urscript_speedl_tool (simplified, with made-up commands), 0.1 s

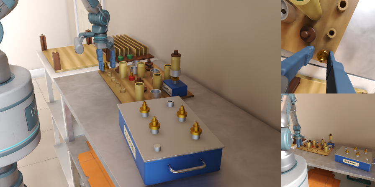R -192 541 1447, 1 100 0, -90 1 -43, 41. Base. Camera 572, 0 43 90, 100 1 0

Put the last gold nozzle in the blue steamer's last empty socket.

speedl(in_tool([0.000, 0.000, 0.000, 0.00, 0.00, 0.00]), a=5)
rq_move(251)
set_base([0.000, 0.000, 0.00])
